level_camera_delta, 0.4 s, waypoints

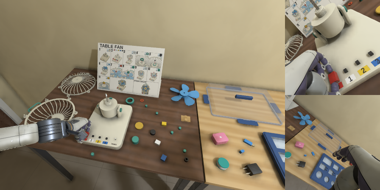R 483 213 65, 0 100 0, 17 0 98, 96, tips 15 -12 123, 21 106 124, 4 106 125, -13 107 122, -28 104 102. L -271 604 355, 1 100 0, -20 0 -98, 15, tips 17 -25 107, 18 -66 109, 6 -45 63, -10 -42 56, -22 -41 51. Base. Head 10 44. Camera 638, 0 69 72, 100 0 0

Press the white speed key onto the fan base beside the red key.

R500500500 L500501500500500500506t499504499i499494499m500501510r500502506l501502507
